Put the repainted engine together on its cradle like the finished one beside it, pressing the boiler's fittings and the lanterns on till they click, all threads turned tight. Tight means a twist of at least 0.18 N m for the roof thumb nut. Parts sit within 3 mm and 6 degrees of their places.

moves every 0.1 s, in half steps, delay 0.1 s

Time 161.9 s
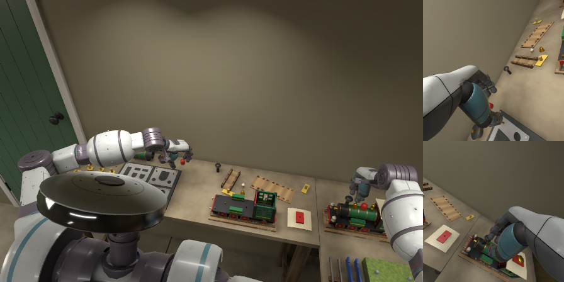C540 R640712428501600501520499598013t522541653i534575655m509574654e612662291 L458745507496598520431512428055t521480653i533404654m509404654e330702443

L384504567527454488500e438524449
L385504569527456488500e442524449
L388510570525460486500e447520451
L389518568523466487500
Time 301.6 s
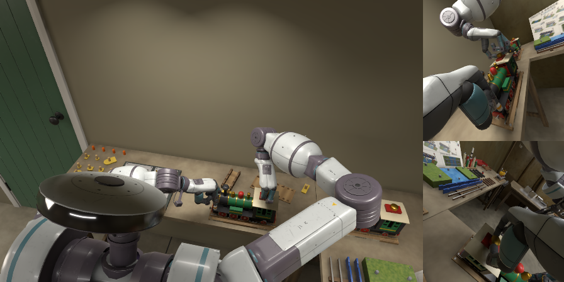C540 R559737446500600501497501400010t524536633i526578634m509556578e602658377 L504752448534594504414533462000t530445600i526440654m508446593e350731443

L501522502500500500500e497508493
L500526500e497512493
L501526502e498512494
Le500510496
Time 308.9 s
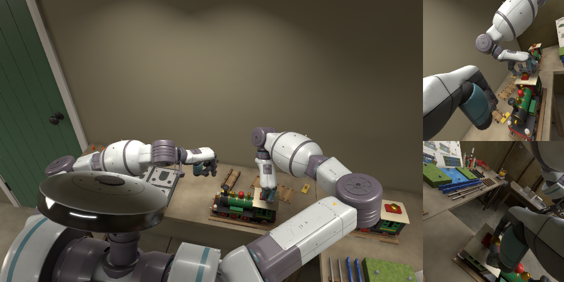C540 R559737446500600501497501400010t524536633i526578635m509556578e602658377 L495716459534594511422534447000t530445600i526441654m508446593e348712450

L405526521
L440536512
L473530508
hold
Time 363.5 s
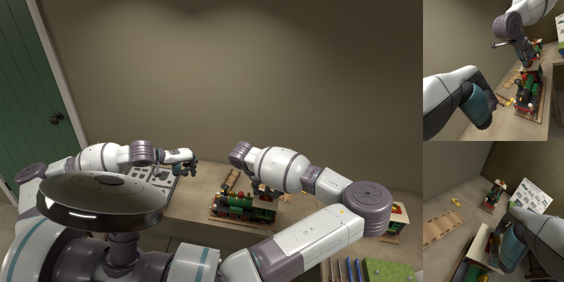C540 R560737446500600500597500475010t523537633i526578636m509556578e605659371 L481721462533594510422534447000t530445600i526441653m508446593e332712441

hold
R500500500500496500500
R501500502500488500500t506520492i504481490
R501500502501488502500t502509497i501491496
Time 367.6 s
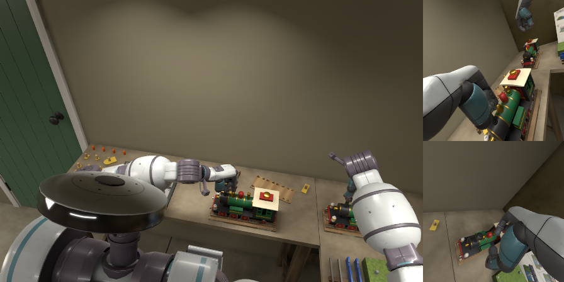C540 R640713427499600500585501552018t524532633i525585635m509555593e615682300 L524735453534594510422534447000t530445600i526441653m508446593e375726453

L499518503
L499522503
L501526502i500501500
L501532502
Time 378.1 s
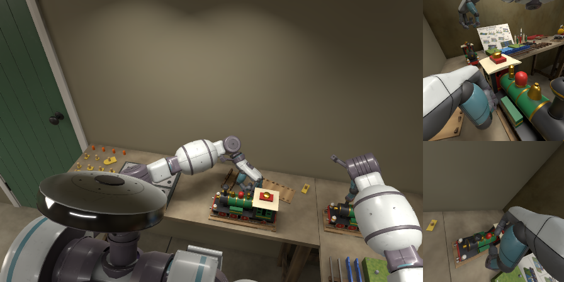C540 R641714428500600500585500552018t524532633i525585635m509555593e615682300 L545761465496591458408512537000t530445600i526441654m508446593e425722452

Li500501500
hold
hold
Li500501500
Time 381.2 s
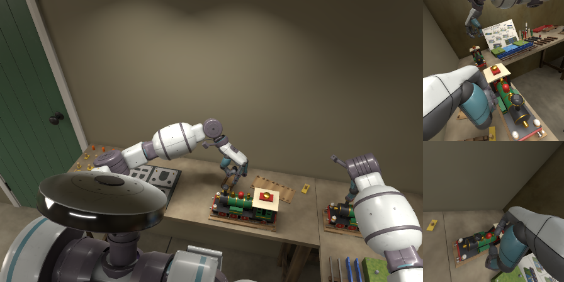C540 R641714428500600500585500552018t524532633i525585635m509555593e615682300 L520734467498597476403504525000t530445600i526441654m508446593e389709460

L368452503520482501500e357468490
L368456503518484502500e363472481
L368456503518484502500e366470474
L371458504516486503500e372472467
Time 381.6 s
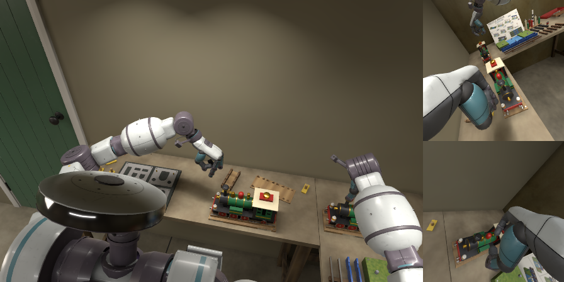C540 R641713428500600501585500552018t524532633i525585635m509555593e615682300 L494725468500600490401501513000t530445600i526441654m508446593e360702457

L379462503515488501500e383474461
L403474504511492500500e407482464
L429488503506494500500
L463498503
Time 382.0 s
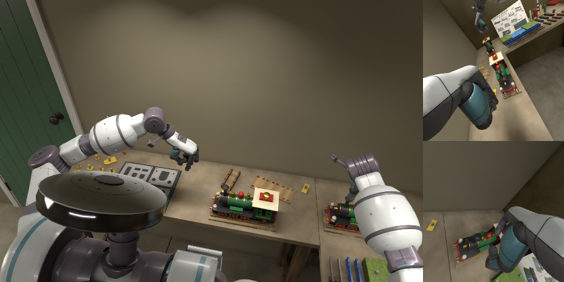C540 R640713428500600501585499552018t524532633i525585635m509555593e615682300 L471718469501600501400501505000t530445600i526441654m508446593e340699450

hold
L503502501499500503500
hold
hold
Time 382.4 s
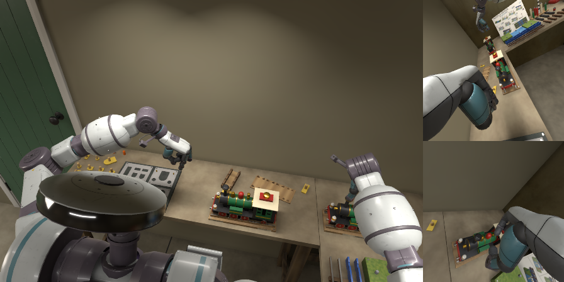C540 R641714428500600500585500552018t524532633i525585635m509555593e615682300 L468718469500600501400500504000t530445600i526441654m508446593e339699449

hold
Lt500499506i499490503m500500505
Lt497510536i499470506m499494526
L500500500t493539552i502448503m498467551
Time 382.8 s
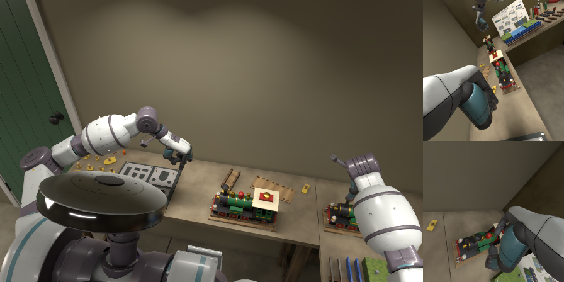C540 R641713428500600500585499552018t524532633i525585635m509555593e615682300 L468718469500600501400500504000t529445604i525434655m508446596e339698449

Lt493562542i506449499m500437553
Lt495557517i506460495m502434532
Lt499529502i506477496m503463509
Lt500512498i504488497m501481500
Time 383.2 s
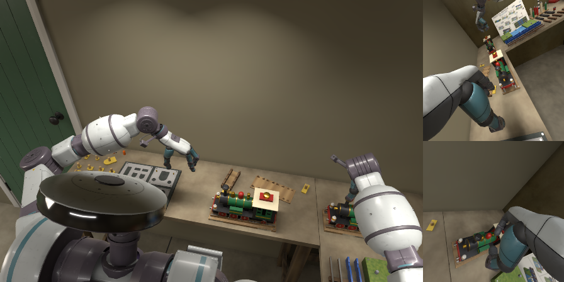C540 R641713428500600500585499552018t524532633i525585635m509555593e615682300 L468718469500600501400500504105t522505654i530379656m508381655e339698449

Lt500506499
Li501497499
Lm500498500
hold
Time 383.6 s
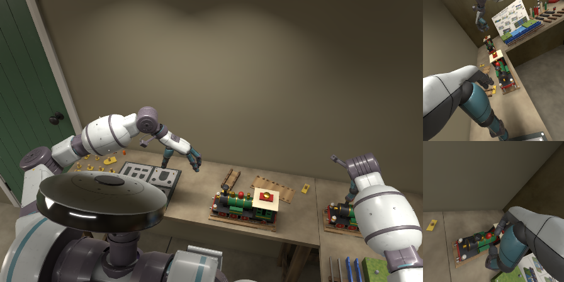C540 R641713428500600500585499552018t524532633i525585635m509555593e615682300 L468718469500600501400500504119t522514652i534371654m509371655e339698449

hold
hold
hold
hold
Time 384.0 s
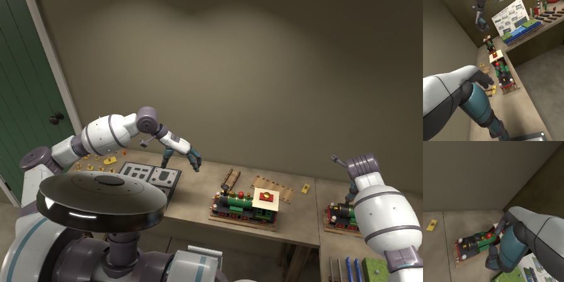C540 R641713428500600500585499552018t524532633i525585635m509555593e615682300 L468718469500600501400500504119t522514652i534370654m509370655e339698449

hold
hold
hold
hold
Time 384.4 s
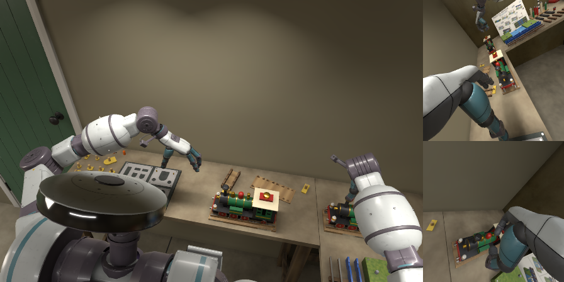C540 R641713428500600500585499552018t524532633i525585635m509555593e615682300 L468718469500600501400500504119t522514652i534370654m509370655e339698449

done
